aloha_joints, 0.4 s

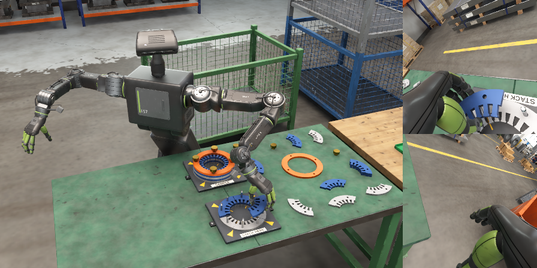R joints 112 114 -108 124 70 -62 23, 333 -482 170, 0 1 -100, 99 -17 0, 96, tips 15 -12 123, 21 106 124, 4 106 125, -13 107 122, -28 104 102. L joints 62 98 -84 117 44 -77 116, 330 564 98, 9 1 -100, -14 -99 -2, 42, tips 15 -18 124, 21 -75 126, 4 -75 126, -13 -72 122, -28 -71 109. Torso joints 444. Base. Camera 1580 771 1217, -80 -29 -53, -33 94 -1
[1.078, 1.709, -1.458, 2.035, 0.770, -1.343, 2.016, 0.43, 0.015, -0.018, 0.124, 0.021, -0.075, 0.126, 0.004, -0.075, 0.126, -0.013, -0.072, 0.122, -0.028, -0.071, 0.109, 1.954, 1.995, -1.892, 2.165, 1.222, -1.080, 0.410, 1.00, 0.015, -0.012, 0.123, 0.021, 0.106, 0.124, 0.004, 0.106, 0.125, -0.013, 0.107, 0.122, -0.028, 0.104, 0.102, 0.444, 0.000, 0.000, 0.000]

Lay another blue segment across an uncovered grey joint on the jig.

[1.067, 1.709, -1.470, 2.029, 0.760, -1.323, 2.040, 0.28, 0.016, -0.042, 0.119, 0.020, -0.061, 0.123, 0.005, -0.068, 0.124, -0.013, -0.067, 0.121, -0.028, -0.070, 0.109, 1.954, 1.995, -1.892, 2.165, 1.222, -1.080, 0.409, 1.00, 0.015, -0.012, 0.123, 0.021, 0.106, 0.124, 0.004, 0.106, 0.125, -0.013, 0.107, 0.122, -0.028, 0.104, 0.102, 0.444, 0.000, 0.000, 0.000]
